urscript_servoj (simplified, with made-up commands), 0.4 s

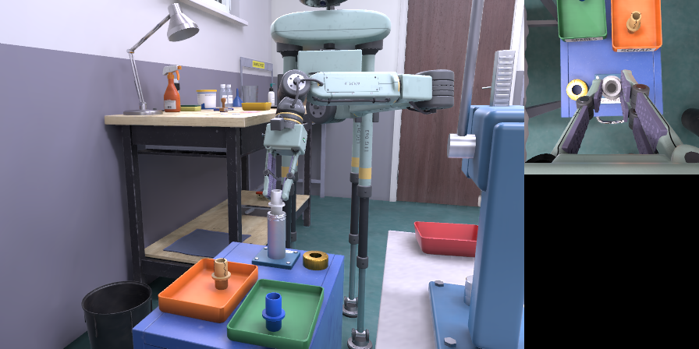R joints -50 97 85 126 107 78 -66, 714 -120 158, 46 -11 -88, -24 -97 0, 24. Torso joints 525. Camera 1540 -42 363, -97 -13 -20, -13 99 -1
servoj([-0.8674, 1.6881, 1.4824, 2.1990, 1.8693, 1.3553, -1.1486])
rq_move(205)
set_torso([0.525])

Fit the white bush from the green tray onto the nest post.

servoj([-0.8664, 1.6654, 1.5253, 2.2054, 1.9156, 1.3365, -1.1611])
rq_move(255)
